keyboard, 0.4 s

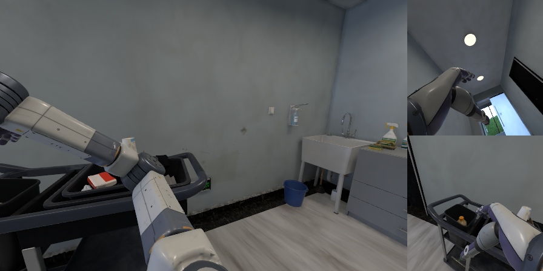R -521 102 319, -62 78 -4, -43 -30 85, 96, tips 15 -12 123, 21 106 124, 4 106 125, -13 107 122, -28 104 102. L -539 456 -237, -100 1 2, 1 100 0, 96, tips 15 12 123, 21 -106 124, 4 -106 125, -13 -107 122, -28 -104 102. Base. Head -86 12. Camera 1332, 0 21 98, 100 0 0

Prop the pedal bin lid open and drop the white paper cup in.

R> d27 r9 w91 k5 e12 j7
